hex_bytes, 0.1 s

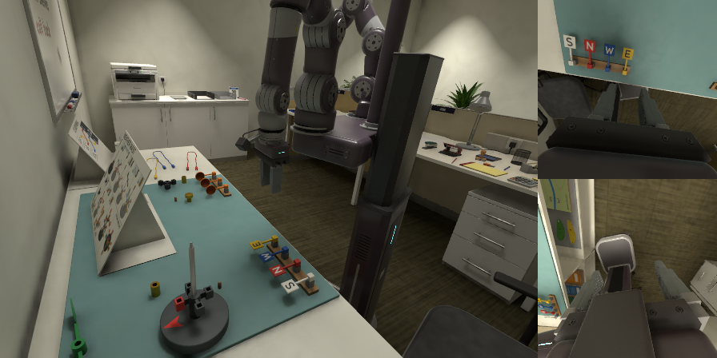R 188 236 1249, 0 100 0, 65 0 76, 94. L 23 300 662, 4 100 5, -50 -2 87, 41. Base. Camera 528, 2 39 92, 100 -6 0

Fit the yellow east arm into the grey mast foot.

7FD8068008008008000008017F38BF800800800913800800800
